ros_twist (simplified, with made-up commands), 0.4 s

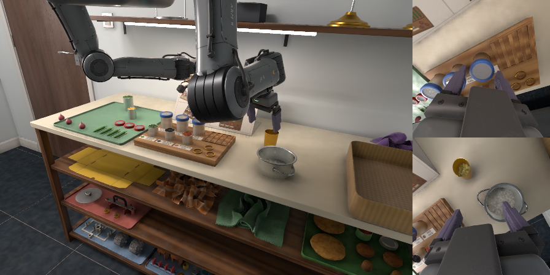R 315 -337 958, 32 -13 -94, -39 -92 0, 94. L 381 -47 904, 0 0 -100, -59 -81 0, 68. Base. Camera -516 -498 1289, 82 38 -43, 43 -90 3

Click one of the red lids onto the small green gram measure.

right_twist: {linear: {x: 0.000, y: 0.000, z: 0.000}, angular: {x: 0.00, y: 0.00, z: 0.00}}
right_gripper: {position: 0.094}
left_twist: {linear: {x: -0.040, y: 0.210, z: 0.046}, angular: {x: 0.01, y: -0.01, z: -0.47}}
left_gripper: {position: 0.063}
cmd_vel: {linear: {x: 0.000, y: 0.000}, angular: {z: 0.000}}
